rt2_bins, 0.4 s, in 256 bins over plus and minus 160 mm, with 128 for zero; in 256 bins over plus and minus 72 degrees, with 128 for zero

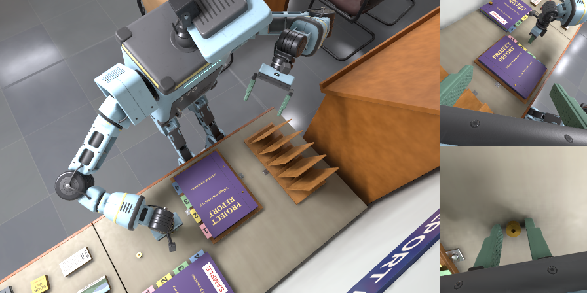R 392 -434 12, 0 -1 -100, -15 -99 1, 33. L 382 56 400, 20 -74 -65, -94 -34 8, 110. Base. Camera 672 -401 1195, -32 28 -90, 69 72 -2

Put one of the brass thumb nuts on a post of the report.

0 128 128 128 128 128 128 255 128 128 128 128 128 128 0 128 128 128
